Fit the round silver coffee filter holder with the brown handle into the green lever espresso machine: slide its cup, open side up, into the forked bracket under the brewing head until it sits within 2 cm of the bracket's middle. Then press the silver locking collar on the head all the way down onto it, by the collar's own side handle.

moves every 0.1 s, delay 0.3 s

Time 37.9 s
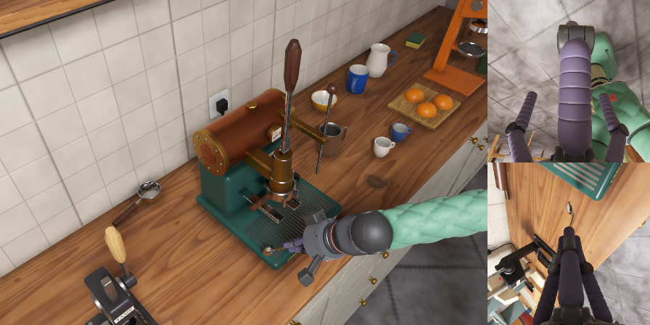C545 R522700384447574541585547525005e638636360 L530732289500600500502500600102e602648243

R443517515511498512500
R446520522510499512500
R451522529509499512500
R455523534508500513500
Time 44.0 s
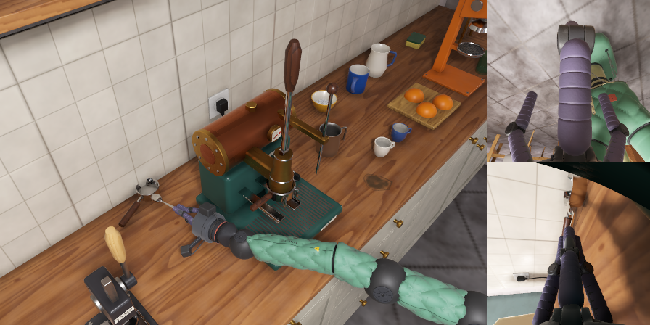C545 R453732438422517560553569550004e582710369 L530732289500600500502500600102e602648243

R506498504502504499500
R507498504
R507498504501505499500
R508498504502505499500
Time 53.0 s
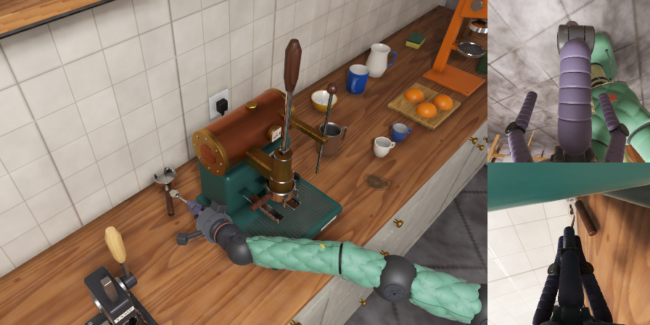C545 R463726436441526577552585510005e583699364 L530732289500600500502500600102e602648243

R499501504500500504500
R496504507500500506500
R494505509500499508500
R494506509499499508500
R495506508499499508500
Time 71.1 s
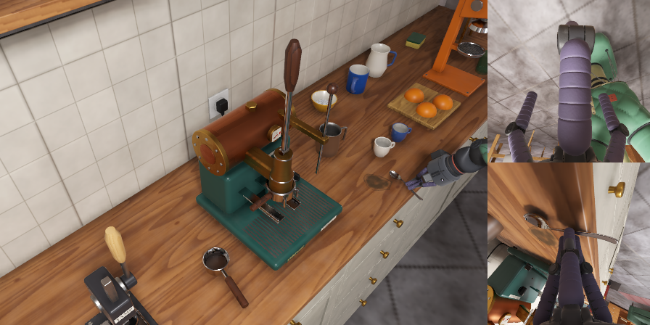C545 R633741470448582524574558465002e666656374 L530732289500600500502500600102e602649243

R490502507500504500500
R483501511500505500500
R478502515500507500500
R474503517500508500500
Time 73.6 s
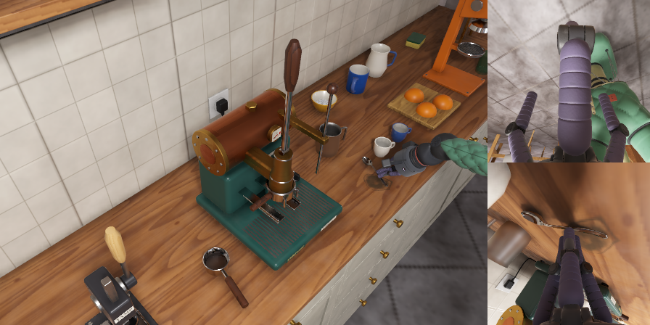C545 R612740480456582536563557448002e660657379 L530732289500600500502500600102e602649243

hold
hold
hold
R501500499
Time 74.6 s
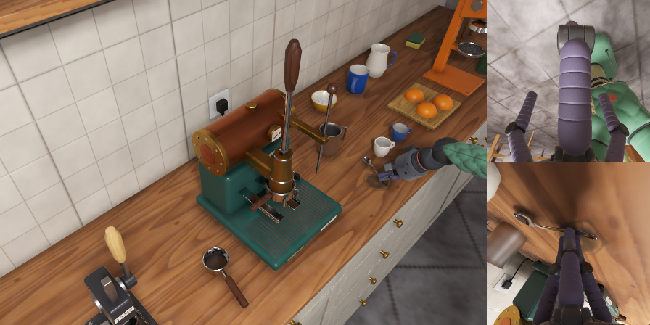C545 R613741479456582537563557447002e660657379 L530732289500600500502500600102e602649243

R487502513499510499500
R485502514499511499500
R485502514499511499500
R485502515499511499500
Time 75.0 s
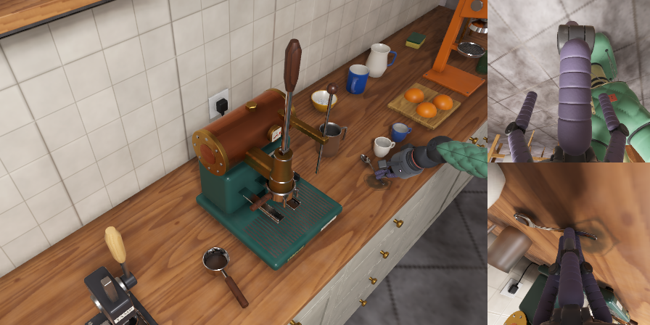C545 R610741483460583540558556442002e658658381 L530732289500600500502500600102e602649244

R485502515498511499500
R486502515498512499500
R488502516499512499500
R490502517499512499500
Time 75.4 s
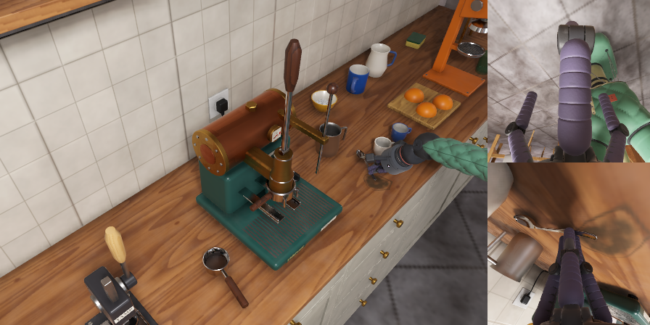C545 R605741488466584543551555434002e655659385 L530732289500600500502500600102e602649243

R492502518499511499500
R495502519499511499500
R497502520499511500500
R499502521500512500500
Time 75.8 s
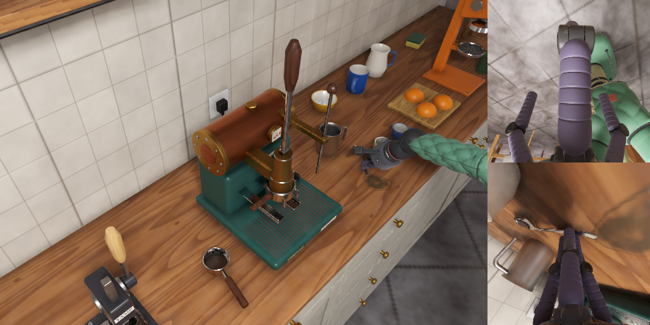C545 R601742494473585546543553427002e651663389 L530732289500600500502500600102e602649243

R500502522500512500500
R501502523500512500500
R502502523500512500500
R503502523500511500500
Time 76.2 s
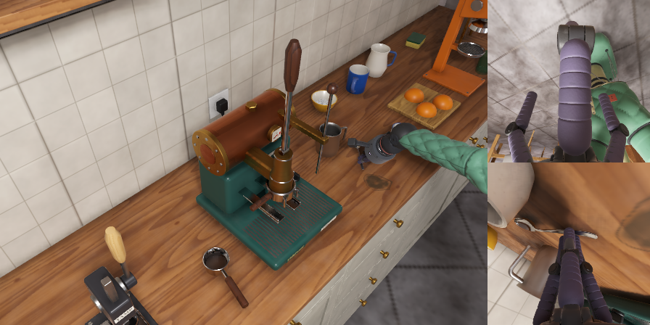C545 R600742501479585548533553422002e647667394 L530732289500600500502500600102e602649243

R504502522499511499500
R504502522499511499500
R504502522499511499500
R505502522500511500500
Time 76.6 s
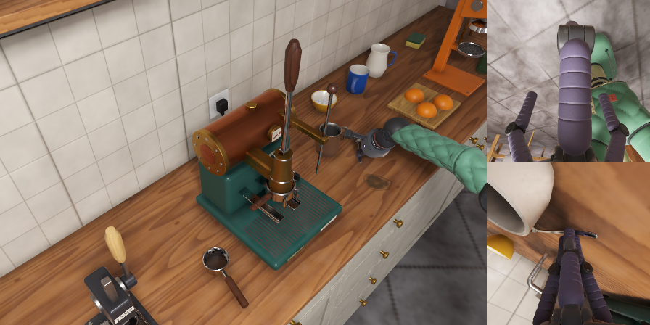C545 R600742508485585550523552418002e644673399 L530732289500600500502500600102e602649243

R505502522500511500500
R506502522500511500500
R506502522500511500500
R507502522502510500500
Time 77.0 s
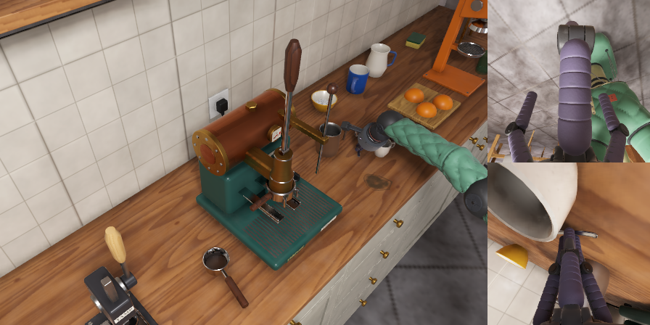C545 R601742516492586551513551415002e641681405 L530732289500600500502500600102e602649243

R507502521504509500500
R507502520505508500500
R507502518506507500500
R506502516507506499500
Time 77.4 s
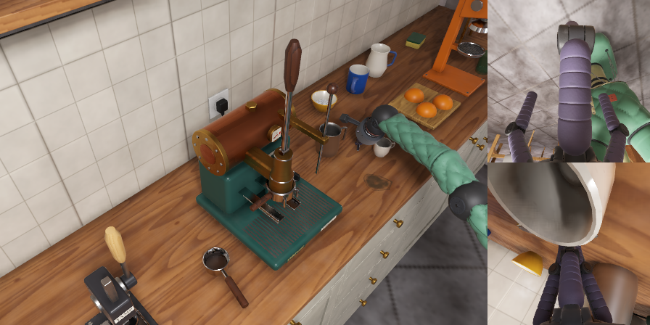C545 R603742523497585553503553415002e637690410 L530732289500600500502500600102e602649243

R506502515508505499500
R505502513509504499500
R504502513509503500500
R504502513509502500500
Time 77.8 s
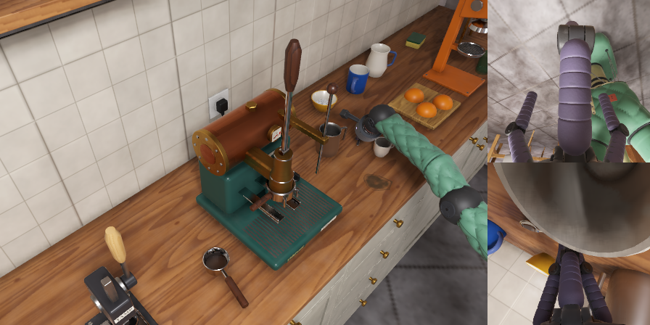C545 R604741529502581559497559419002e635697412 L530732289500600500502500600102e602649243

R504502514509502499500
R503502514509501499500
R503502514509500499500
R502501514509500499500
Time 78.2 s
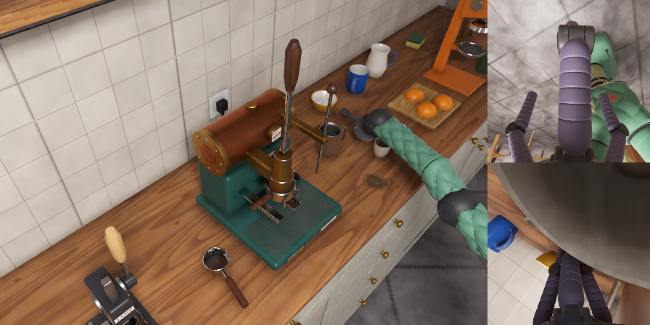C545 R605741534504574567495567426002e635699412 L530732289500600500502500600102e602649243

R503502513509500500500
R502502513509500500500
R503502512509499499500
R502501512508499499500
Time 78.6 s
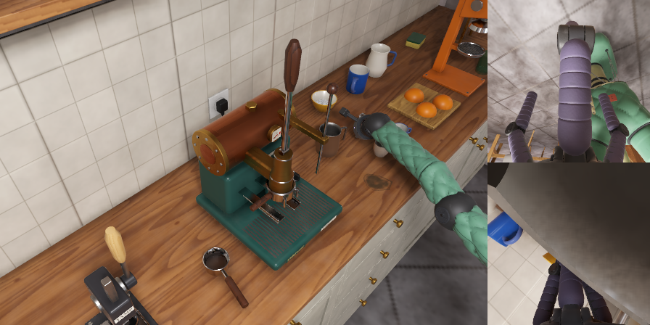C545 R605741539505567574495574433002e635703413 L530732289500600500502500600102e602649243

R502501511507500499500
R502502510506500500500
hold
hold
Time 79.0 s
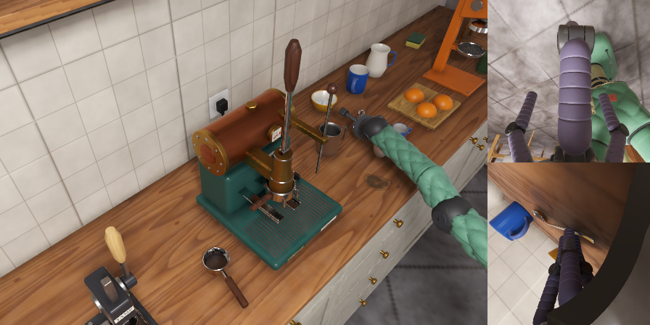C545 R605741544504559580496581441002e634708413 L530732289500600500502500600102e602649243

R502501499501500500500
hold
hold
hold
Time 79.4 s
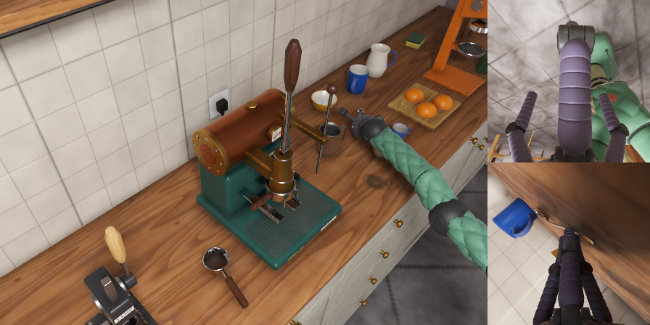C545 R605741546504556583496583444002e634710414 L530732289500600500502500600102e602649243

hold
R502500498 L501497499
R502496498e499497501 L501493499e498496502
R502488498e499490501 L501486499e498489502
R502479498e499482501 L501477499e498481502
R502469498e499476501 L501471499e499476502
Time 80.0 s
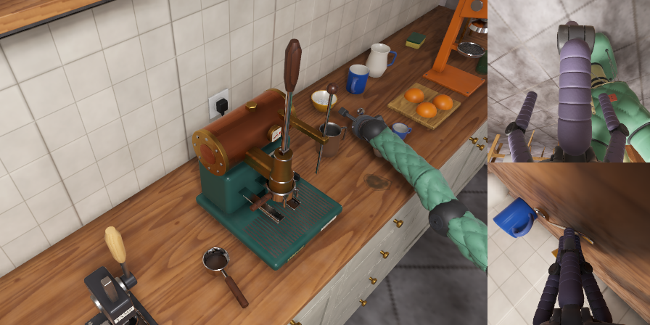C545 R605741546504556583496583444002e634710414 L530732289500600500502500600102e602648243

R502463498e499471501 L501465498e499473502
R501463498e499471501 L501465499e499472502
R501466498e499472501 L501467499e499472502
R501468497e499473501 L502469499e498473502
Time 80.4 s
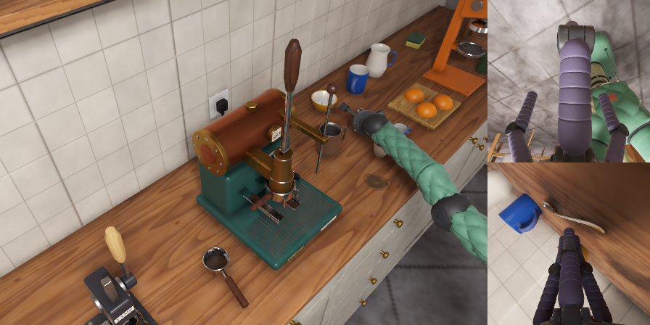C545 R606734546505556583497583444002e634702414 L530723289500600500502500600102e603640243

R501471497e499475501 L501471499e498474502
R501471497e499475501 L501471499e498474502
R502470498e499475501 L501470499e498474502
R502470498e499475501 L501471499e498474502
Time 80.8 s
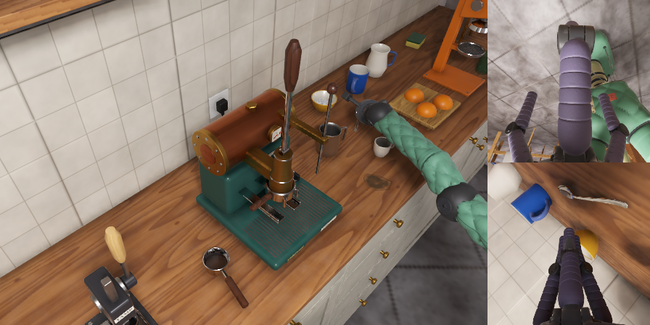C545 R605723546505556583497583444002e634692414 L530713289500600500502500600102e603631243

R502470498e499474501 L501471499e498474502
R502471497e499475501 L502472499e498474502
R501469497e499475501 L501471499e498474502
R501470497e499475501 L501471498e498474502
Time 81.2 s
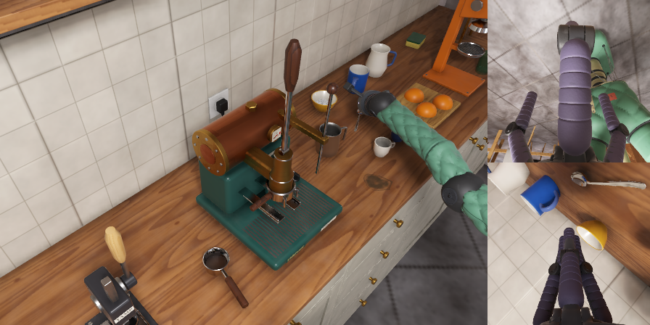C545 R605714546505556583497583444002e634683414 L530703289500600500502500600102e603621243

R501473497e499476501 L501474498e497475502
R502480498e499481501 L501481498e496479502
L501488499
hold
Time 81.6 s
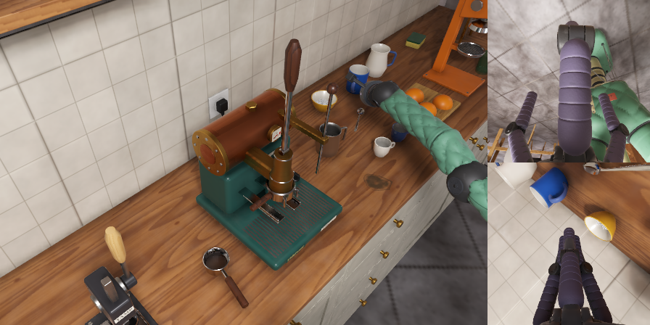C545 R605705546505556583496583444002e634674414 L530695289500600500502500600102e603612243

hold
hold
hold
R503496488497497500510
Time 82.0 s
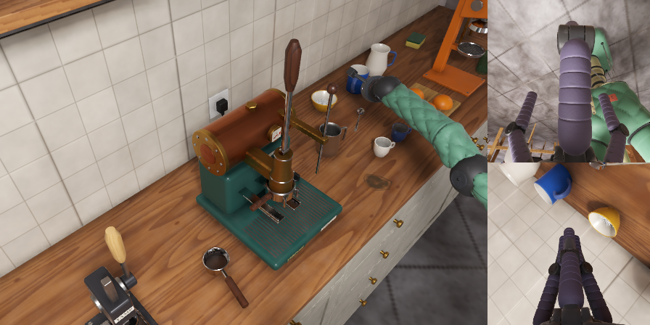C545 R605703546505556583496583444002e634671414 L530692289500600500502500600102e602609243

R504496478494495500508e510469490
R506495466490492499500e516450484
R507494458487490499500e519445480 L502498498
R508496452485488498510e519446481
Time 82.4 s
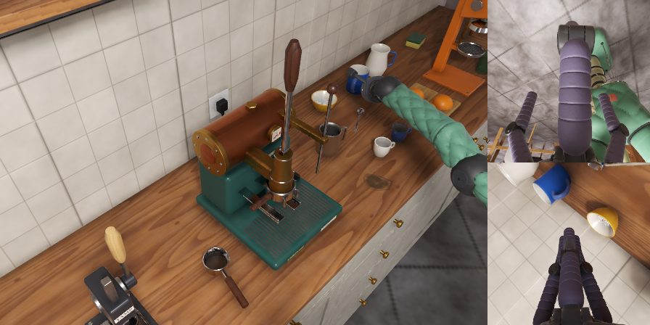C545 R606703544503558581498581442002e636667412 L530692289500600500502500600102e602609243

R508496443482486497500e520442478
R508497431479482495516e521440474
R505496420477479494500e520443470
R502496414477477492515
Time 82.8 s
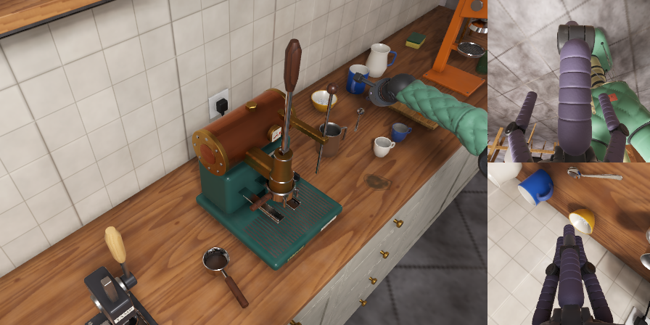C545 R608702529495570571508572431010e643647405 L530692289500600500502500600102e602609243

R496496413479476491500
R491497414481475491508
R486498415484475491500
R481500416487474491507
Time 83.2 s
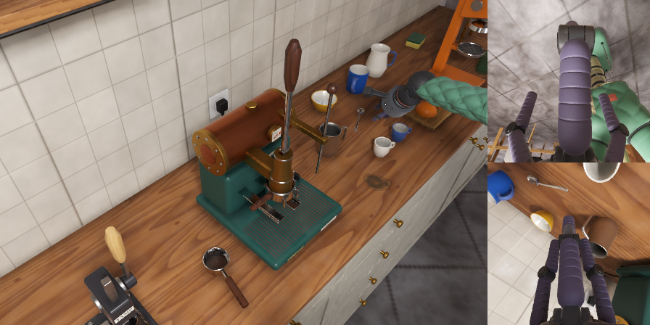C545 R608701503486585550532552421034e649629393 L530692289500600500502500600102e602609243

R476500418490474491500
R471501420493473492507
R467501422494473493500
R464502423496473494506
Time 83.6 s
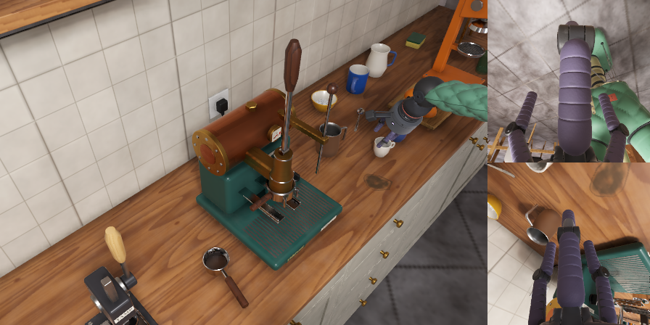C545 R602701476484593533559536427048e652618382 L530692289500600500502500600102e602609243

R463502424497474495500
R463502424498474495506
R462502425498473495500
R461502426498473494506
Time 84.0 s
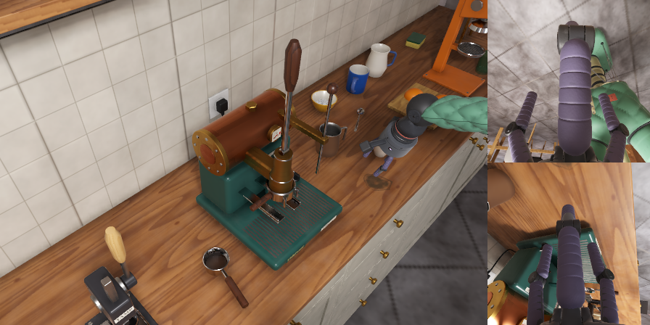C545 R591703451483596524580528447060e653612372 L530692289500600500502500600102e602609243

R458503428499473494500
R455503430500474495505e487504491
R452505432500474496500 L501499499
R448506435500475496500
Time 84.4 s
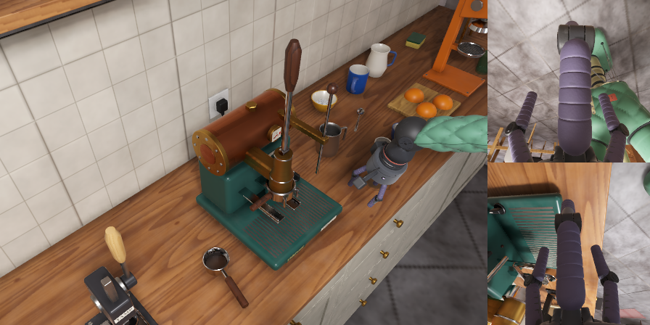C545 R580704429483597518593522470072e653611367 L530692289500600500502500600102e602609243

R445507439501475496503
R440508443501476497504
R436509449501477498500
R432511455501479499500
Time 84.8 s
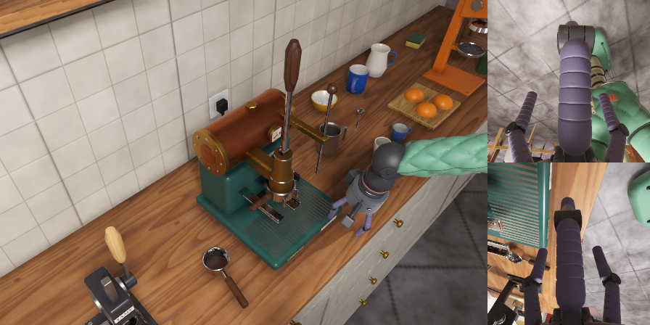C545 R561707405484598513599516502080e645613365 L530692289500600500502500600102e602609243

R429513461501480500500
R426514467501481500500
R424515471501482500500
R423515474500483501500
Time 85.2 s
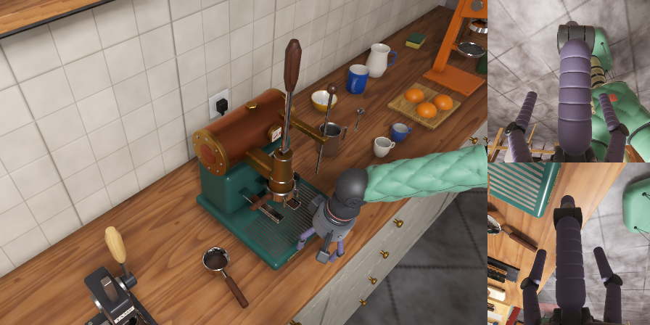C545 R539711390484598511596513527081e629618364 L530692289500600500502500600102e602608243

R427519478500485501500
R434523484500487501500
R448525491501491501500
R463524498
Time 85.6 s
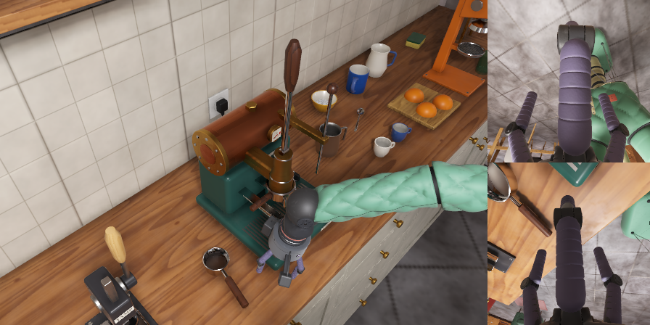C545 R517715382483598508589512543081e613627363 L530692289500600500502500600102e602608243

R479517501
R490508502500499502500
hold
hold
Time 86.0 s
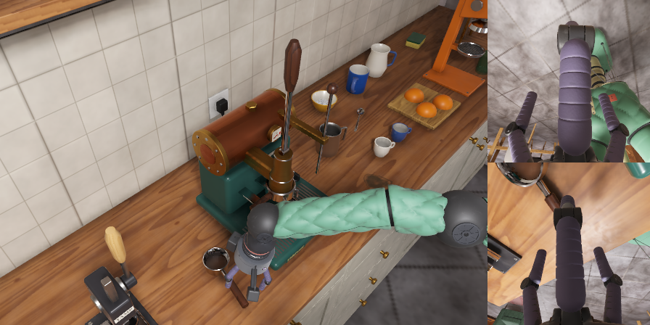C545 R500724379483598507585511552081e596641360 L530692289500600500502500600102e603608243

hold
R500507500500500500493
R498515501501500500481
R496527503
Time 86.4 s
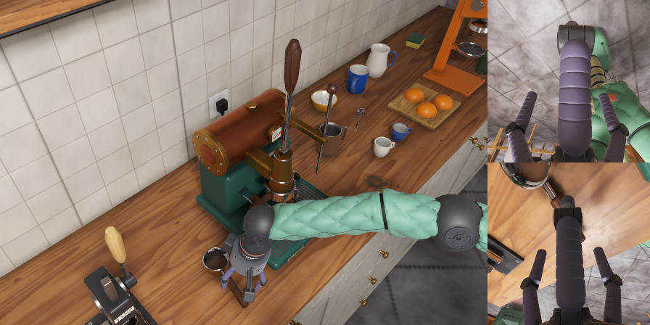C545 R498725379481598506584512553081e594644360 L530692289500600500502500600102e603608243

R494533504501500500475
R495532504
R496526502
R498515501
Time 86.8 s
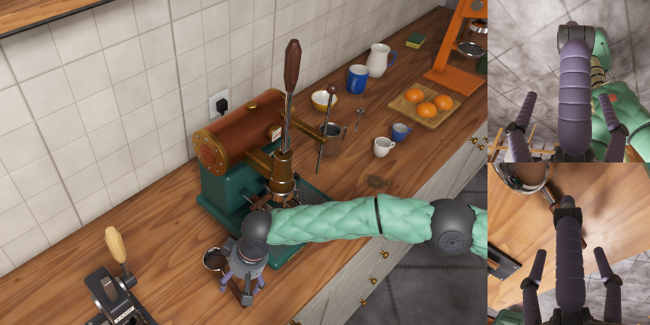C545 R497733380482598507584512553074e591649361 L530692289500600500502500600102e602608243

hold
hold
R501499499500500501460
R501499499500500501460
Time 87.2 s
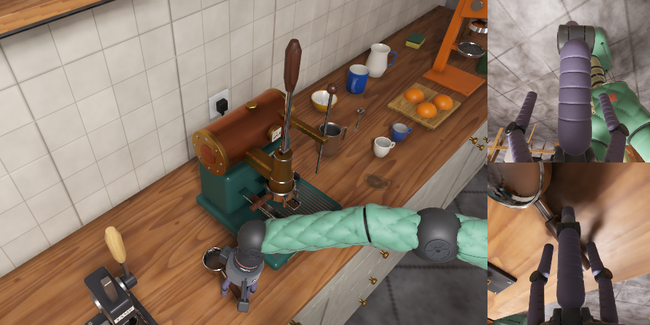C545 R495740381482598507584512553056e589654361 L530692289500600500502500600102e603608243

R502498499500500500460
R502498499500500500460
R502498499500500500460
R501498499500500500490
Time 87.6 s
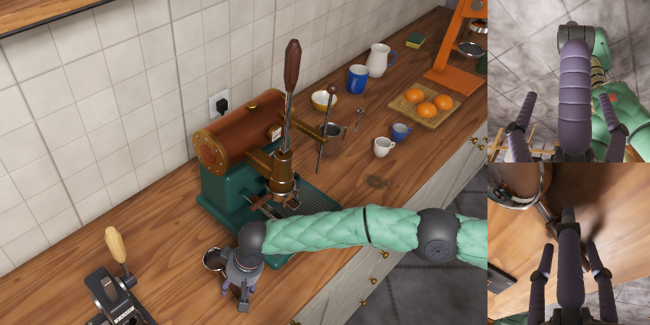C545 R495741381481598507584512553042e589654361 L530692289500600500502500600102e603608243

R501498499500500500490
R501498499500500500490
hold
hold
hold
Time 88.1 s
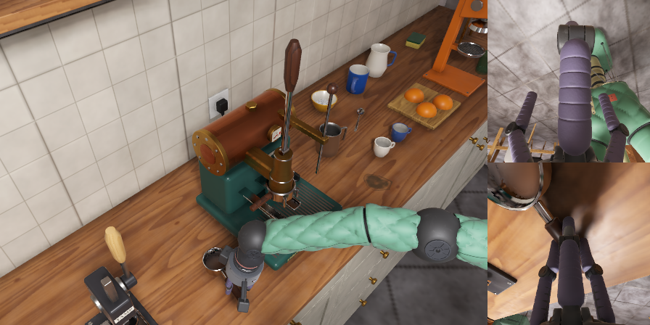C545 R495741381482598507584512553030e589654361 L530692289500600500502500600102e602608243

hold
R501492499
R502483499
R504469499
R508456499
R521446498502499501500
R535444496502497501500
R549451496501496501500
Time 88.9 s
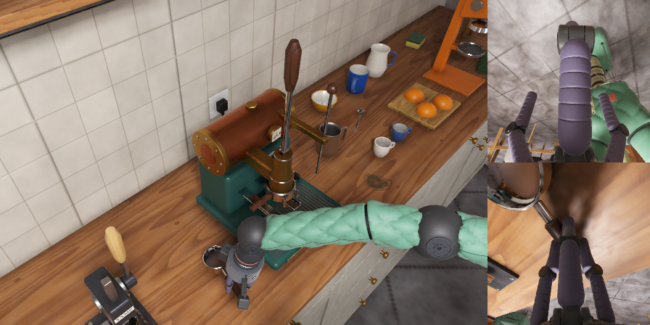C545 R496736381482598506584512552030e590652361 L530692289500600500502500600102e603608243

R559462496501495501500e553453503
R568473496501495500500
R573478496501494500500
R575480497501494500500
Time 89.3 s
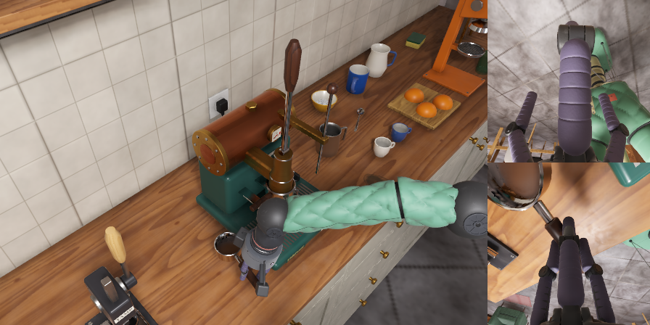C545 R509718380481598506582513556030e604632362 L530692289500600500502500600102e603608243

R576481498501494500500
R574482505501494500500
R571483514501493500500
R560486525501494500500
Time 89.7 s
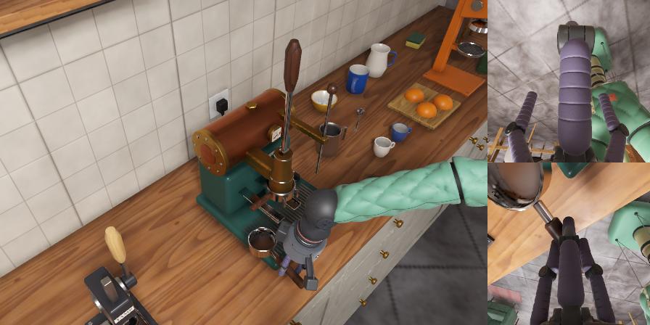C545 R533712380480598506578513561030e626619363 L530692289500600500502500600102e602608243

R547489533501495500500
R530493534501496500500
R517495530
R508496520
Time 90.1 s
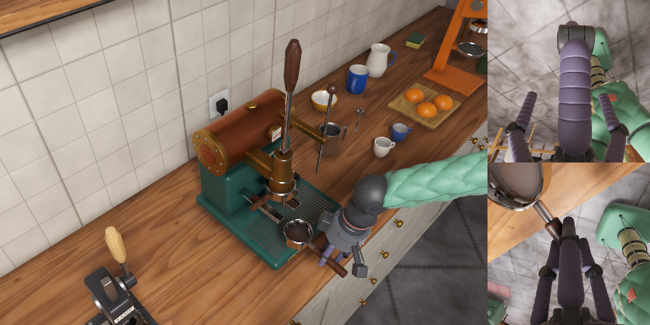C545 R554708386479598504573513567030e643612363 L530692289500600500502500600102e602608243

R504497510
hold
hold
R501496500502499502500
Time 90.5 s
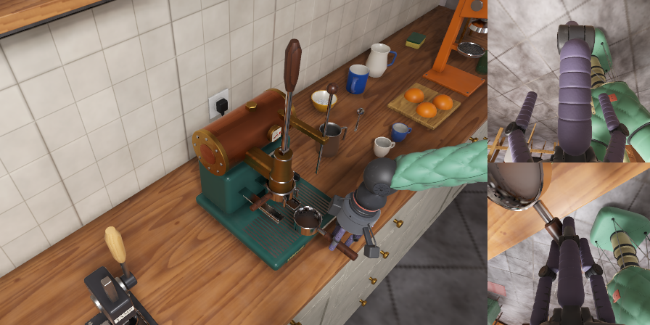C545 R557708394480598503572512568030e645611364 L530692289500600500502500600102e602609243

R501497499
hold
hold
R496496505500500501500
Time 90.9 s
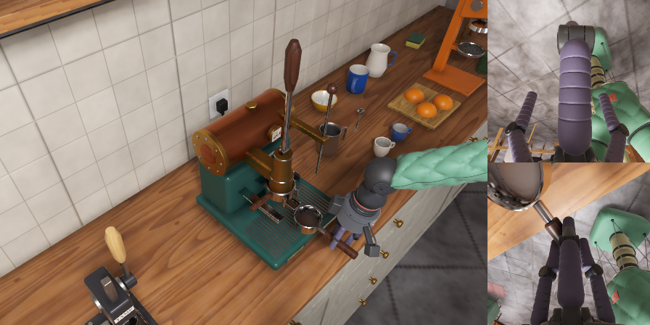C545 R558707395479598504571512569030e646611364 L530692289500600500502500600102e602608243

R490496512499500500500
R483496519
R478497523
R476498524
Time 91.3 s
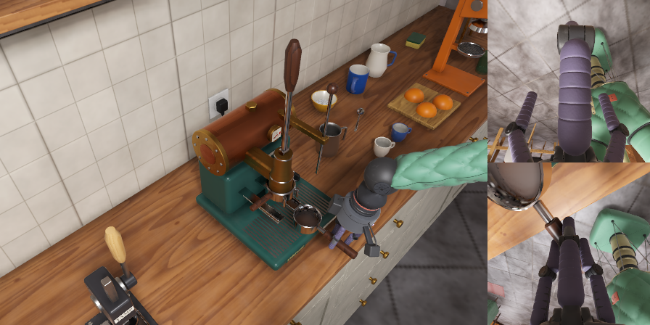C545 R556707396479598504571512569030e644611365 L530692289500600500502500600102e602608243

R475498525
R476498525
R477499524
R483502519
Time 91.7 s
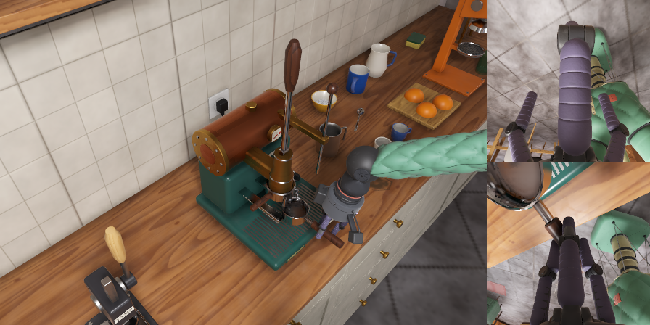C545 R549708404480598503571512569030e636615370 L530692289500600500502500600102e602608243

R488504513
hold
R498500502
hold
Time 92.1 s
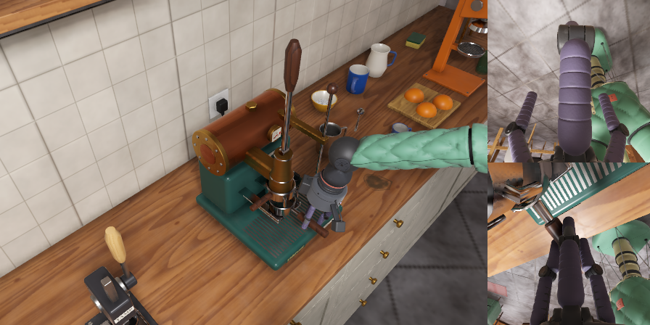C545 R542709411480598503571513569030e629620373 L530692289500600500502500600102e602608243

hold
R501499499
hold
R501497499501500501500
hold
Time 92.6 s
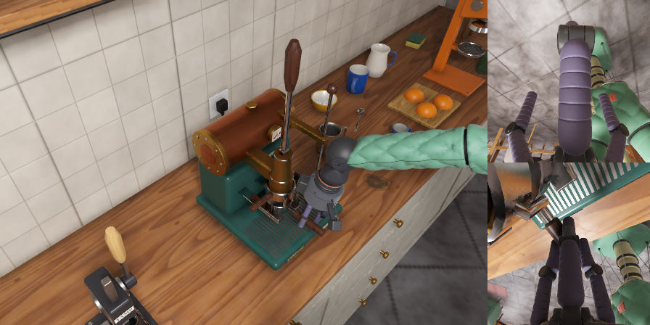C545 R541710412479598504571513569030e628620374 L530692289500600500502500600102e602608243

hold
hold
R501497499501500501500
hold
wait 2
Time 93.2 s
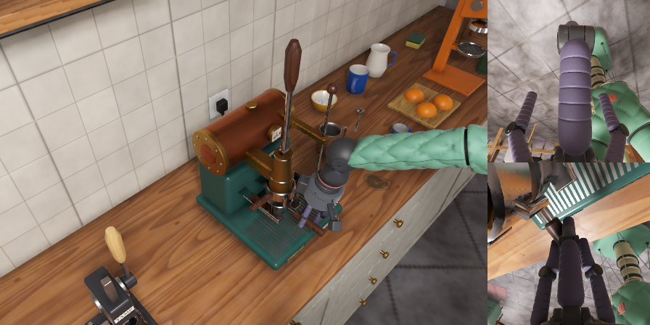C545 R541710412479598504571513569030e629620373 L530692289500600500502500600102e602608243

R501498499500500500516
hold
hold
hold
hold
